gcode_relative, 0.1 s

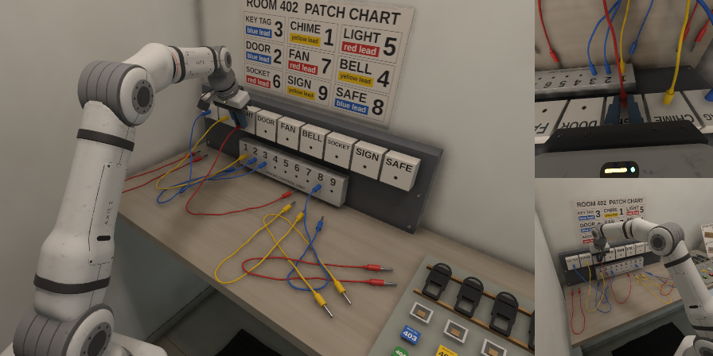R 749 -46 175, 39 -16 -91, 37 93 0, 12. Camera -184 -403 608, 81 23 -53, 29 -96 2

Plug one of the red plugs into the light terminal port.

G91 G1 X0.0 Y0.0 Z0.0 A0.0 B0.0 C0.0 S0.0
